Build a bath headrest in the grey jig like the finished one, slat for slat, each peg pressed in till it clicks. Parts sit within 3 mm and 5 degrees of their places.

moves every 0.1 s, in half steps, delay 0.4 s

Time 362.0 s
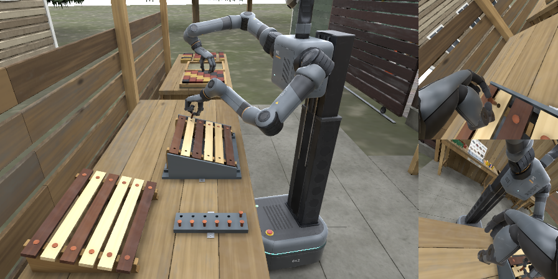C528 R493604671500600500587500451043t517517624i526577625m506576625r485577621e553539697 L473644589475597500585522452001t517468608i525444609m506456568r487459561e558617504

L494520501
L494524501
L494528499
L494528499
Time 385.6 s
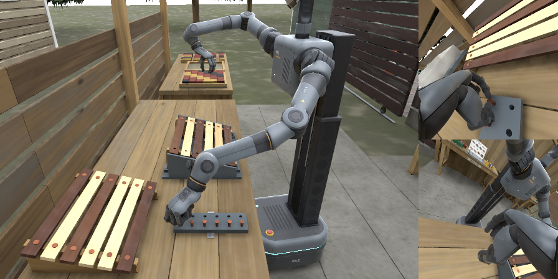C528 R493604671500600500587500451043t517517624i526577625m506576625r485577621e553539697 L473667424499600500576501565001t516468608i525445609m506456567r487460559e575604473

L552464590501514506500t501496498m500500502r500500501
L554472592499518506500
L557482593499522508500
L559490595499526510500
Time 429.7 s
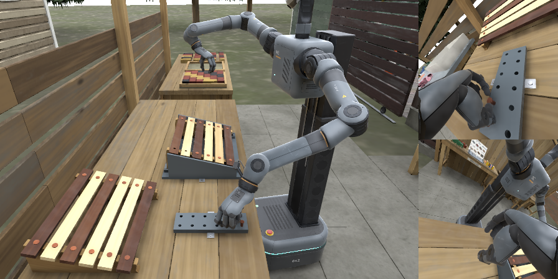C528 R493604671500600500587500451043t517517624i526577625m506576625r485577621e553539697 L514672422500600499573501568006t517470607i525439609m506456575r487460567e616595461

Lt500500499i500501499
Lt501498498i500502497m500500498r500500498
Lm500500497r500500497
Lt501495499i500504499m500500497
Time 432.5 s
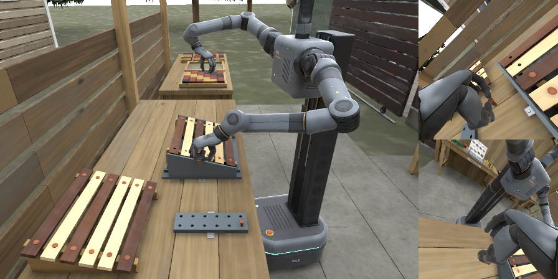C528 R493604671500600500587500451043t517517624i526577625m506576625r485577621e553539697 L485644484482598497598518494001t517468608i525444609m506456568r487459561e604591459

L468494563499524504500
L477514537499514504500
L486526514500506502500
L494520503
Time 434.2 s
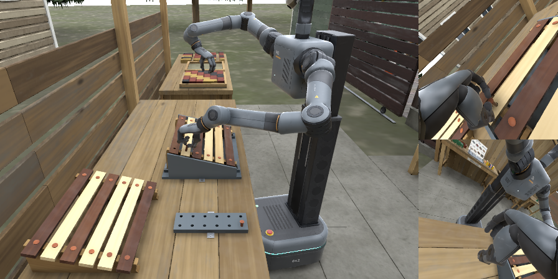C528 R493604671500600500587500451043t517517624i526577625m506576625r485577621e553540697 L471646509476597502590523464001t517468608i525444609m506456568r487459561e587598464

L494532499
L498528500
hold
Li500505499
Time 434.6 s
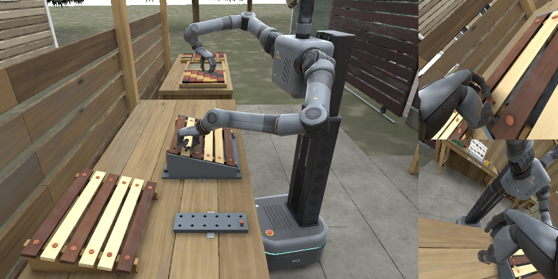C528 R493604671500600500587500451043t517517624i526577625m506576625r485577621e553540697 L470650508475597500590524463000t516467607i525445609m506456568r487459561e586600466

L498524498
hold
L498526498
L498528498
hold
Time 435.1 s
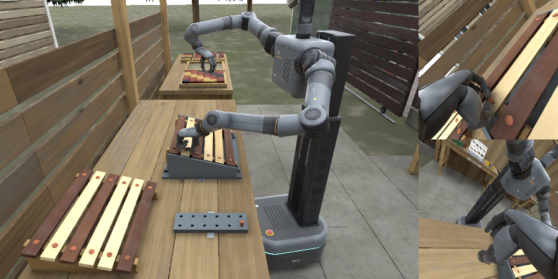C528 R493604671500600500587500451043t517517624i526577625m506576625r485577621e553540697 L470650508474597501590524463000t516467606i525445608m506456568r487459561e586600466

hold
L502514500i500503499
L506502499t501499500i500501500
L504500499t500501500i500499500
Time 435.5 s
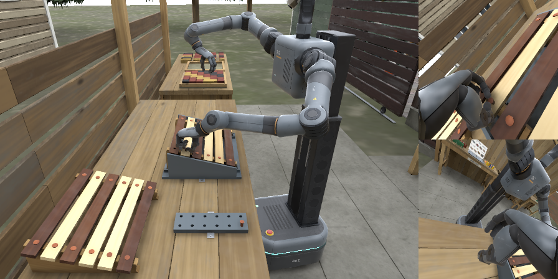C528 R494604671500600500587500451043t517517624i526577625m506576625r485577621e553540697 L469650508474597501590524463001t516468606i525445608m506456568r487459561e586601466

Lt500502499
Lt500503500i500498500
Lt500504500i500497500
L506496497t500505500i500493500m500500501r500500501
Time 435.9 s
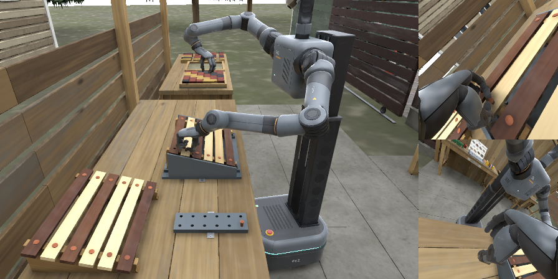C528 R493604671500600500587500451043t517517624i526577625m506576625r485577621e553540697 L470650508476597501590523463001t516468606i525445608m506456568r487459561e586600466

L509496493t501503501i501493501m500500504r500501503
L513498490497498492500t501500501m500500505r500501505
L515502490494498485500t501499501m500500504
L509504495494500487500i500499500m500500503r500500503
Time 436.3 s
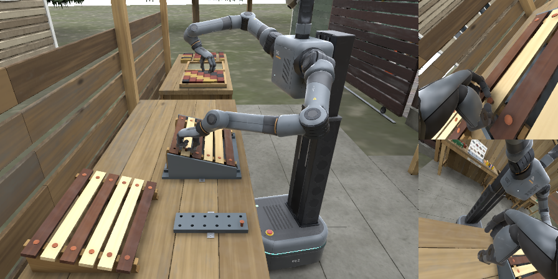C528 R493604671500600500587500451043t517517624i526577625m506576625r485577621e553540697 L470650508476597500590523463007t516472606i525441608m506456568r487459561e587600465

L504508498497500494500
L502514498i500502499
L500520498i500503499
L498530496
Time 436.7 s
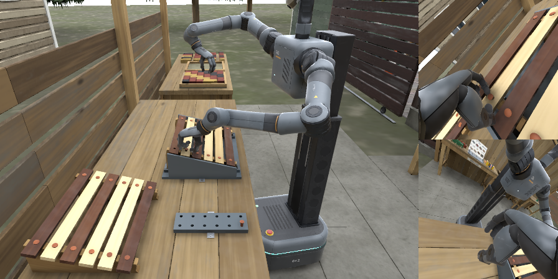C528 R493604671500600500587500451043t517517624i526577625m506576625r485577621e553540697 L473650506483598497592515464011t517472607i526433610m506456574r487460566e586597464

L496540497
Li500503501
L503524496
Li500499502
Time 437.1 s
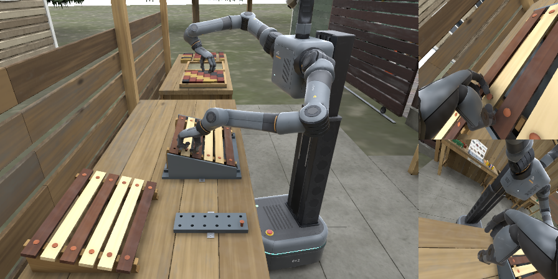C528 R493604671500600500587500451043t517517624i526577625m506576625r485577621e553540697 L472652507483598497592515464011t517472607i526434608m506456575r487460566e585598465

Lt501497499i500501501m500500498r500500498
L503522494t501495498i500503500m500500497r500500497
L507508495m500500497
L511490494m500500497r500500497
L515474490t499504502i500499502m500500503r500500503
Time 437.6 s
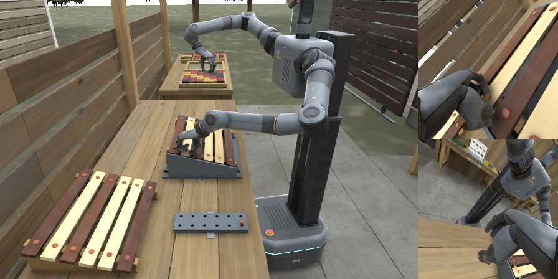C528 R493604671500600500587500451043t517517624i526577625m506576625r485577621e553540697 L472653507481598498592517464009t517472607i526436606m506456575r487460566e585599466

L518462486500498500500i500500501
L528468468500490500500
L535478447502480498500t500502501i500504499
L544486420502472498500i499510496
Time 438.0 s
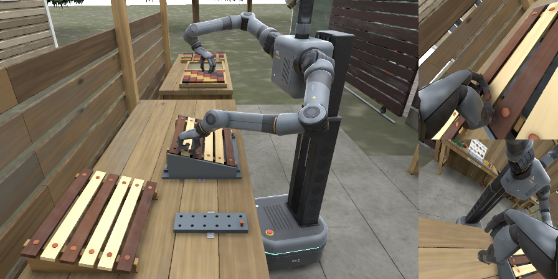C528 R492604671500600500587500451043t517517624i526577625m506576625r485577621e553540697 L472652507483599497592515464006t518467605i526434609m506456571r487460563e586597464

R501498496 L555492408504466498500i499507497
L557500408506462497500i500501499
R500500500 L553500410504462498500e561462486
L553500414503464496500e555458489
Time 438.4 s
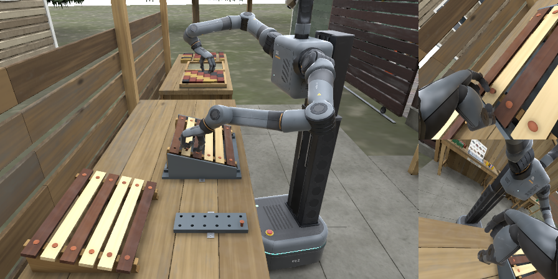C528 R493604671500600500587500451043t517517624i526577625m506576625r485577621e553540697 L478646498485599496595513473011t517472608i526433611m506456575r487460567e595592460

R501502504 L553500414503464496500
R502500502 L553500412503464496500
L553500410503464496500
L555500410503464496500
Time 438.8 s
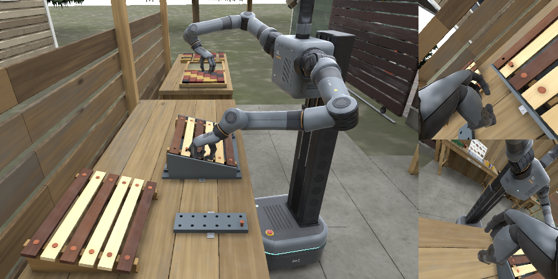C528 R493604670500600500587500451043t517517624i526577625m506576625r485577621e553540697 L491646478488599496599512501010t517472608i526435609m506456575r487460567e609584457

L557500408503462496500
L555500410503464496500
L555500410503464496500
L555500408503462494500e519468504
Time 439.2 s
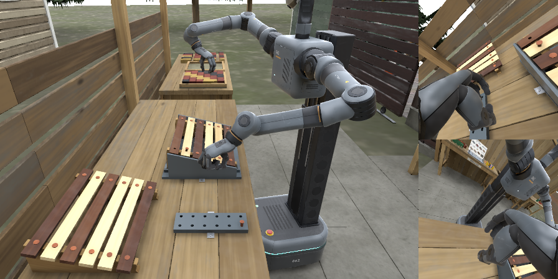C528 R493604671500600500587500451043t517517624i526577625m506576625r485577621e553540697 L503646459492600497595508529010t517472608i526435609m506456575r487460567e618576457

R500500498 L553504410501464494500e512474502
L547516423501470496500
L540536436502476498500
L525564458502484498500
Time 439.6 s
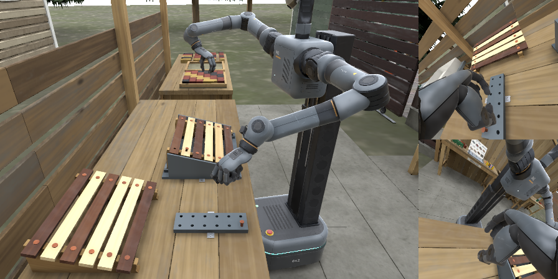C528 R493604671500600500587500451043t517517624i526577625m506576625r485577621e553539697 L515646439496600498584504554010t517472608i526435609m506456575r487460567e624568457

L512584480
L503576496
L500552500
R500500502 L498524502
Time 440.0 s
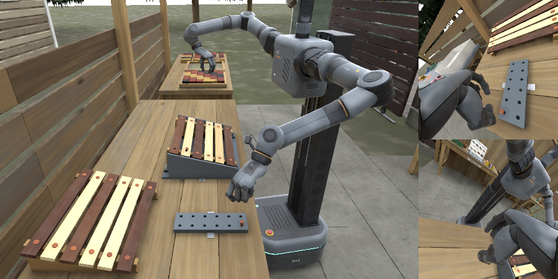C528 R493604671500600500587500451043t517517624i526577625m506576625r485577621e553539697 L525651423499600500571501571010t517472608i526435609m506456575r487460567e625572458

hold
hold
L502500500
hold
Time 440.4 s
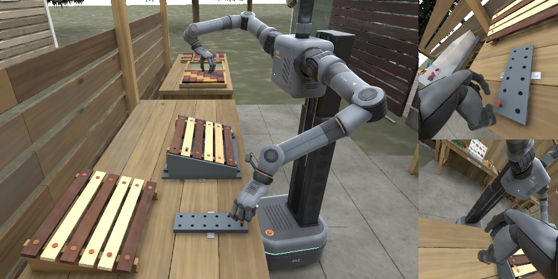C528 R493604671500600500587500451043t517517624i526577625m506576625r485577621e553539697 L525666421500600500570500572010t517472608i526435609m506456575r487460567e624583459

hold
hold
L498512502
L496524502
L496530502
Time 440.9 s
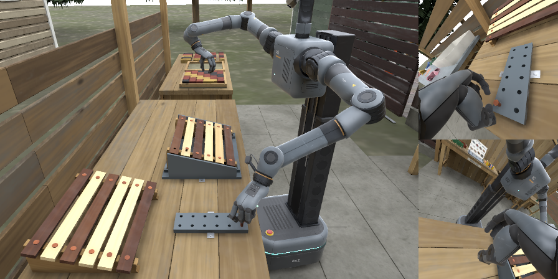C528 R493604671500600500587500451043t517517624i526577625m506576625r485577621e553539697 L525666421499600500570500571010t517472608i526435609m506456575r487460567e624583459

L496526501
L500516500
hold
hold
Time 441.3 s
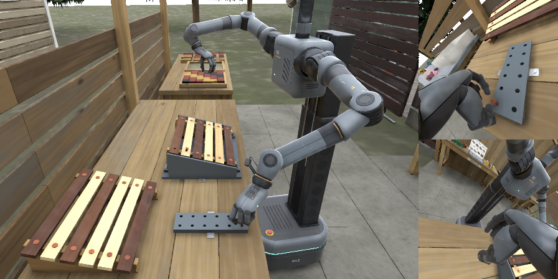C528 R493604671500600500587500451043t517517624i526577625m506576625r485577621e553539697 L525670422499600500570500571010t517472608i526435609m506456575r487460567e624587460

Lt500498500i500503500
Lt500496500i499505500
hold
Lt500497500i499505500
Li499505500
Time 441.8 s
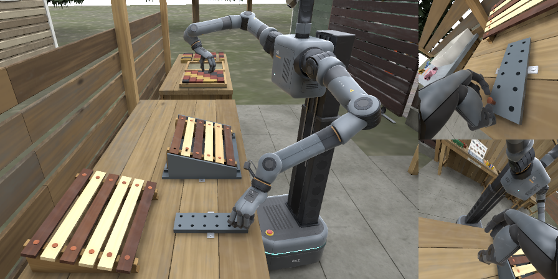C528 R493604671500600500587500451043t517517624i526577625m506576625r485577621e553539697 L525672422499600500570500571010t517472608i526436609m506456575r487460567e623589460

Lt500498500i499505500
Lt500501499i500501499
Lt501498498i500502498m500500499r500500499
Li500502498m500500497r500500497
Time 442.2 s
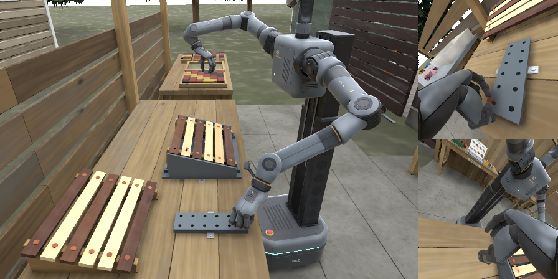C528 R493604671500600500587500451043t517517624i526577625m506576625r485577621e553539697 L525672422499600500570500571003t517468608i525442609m506456575r487460567e623589460

Lt501496499i500504499
Lt500497499m500500497r500500497
Lm500500497r500500497
Lt501496499m500500497
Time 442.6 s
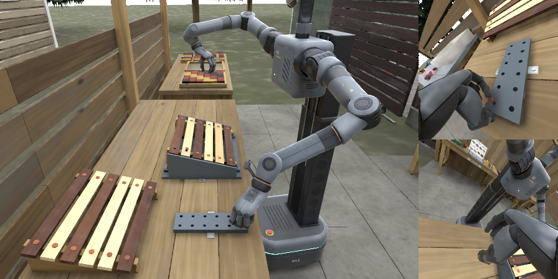C528 R493604671500600500587500451043t517517624i526577625m506576625r485577621e553539697 L525672422499600500570500571001t517468607i525444608m506456574r487460566e623589460

Lt501497499
Lt500499500i500501500m500500501r500500501
Lt500501500i500499500m500500502
Lt500502500i500498500
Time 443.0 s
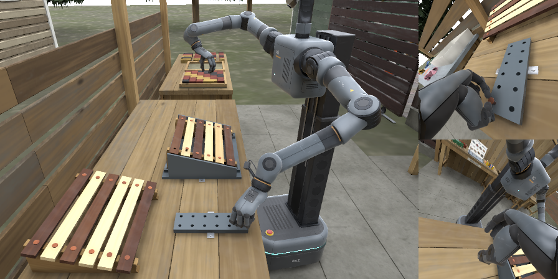C528 R493604671500600500587500451043t517517624i526577625m506576625r485577621e553539697 L525672422499600500570500571001t517468607i525445608m506456570r487460562e623589460

Lt500503500i500497500
Lt500503500i500497500
L500500500498500500500t500505500i501493500m500500501r500500501
Lt500503500m500500502r500500503
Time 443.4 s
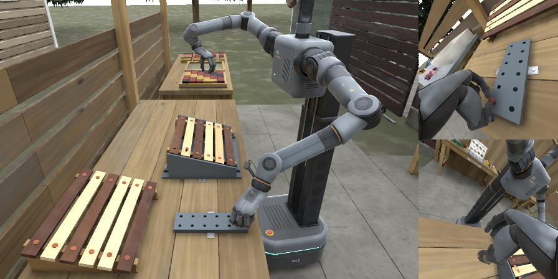C528 R493604671500600500587500451043t517517624i526577625m506576625r485577621e553539697 L525672422499600500570500571002t517468607i525444609m506456571r487460563e623589460

Lt500501500i500495500m500500503r500500503
hold
Lm500500502r500500501
Lr500500501
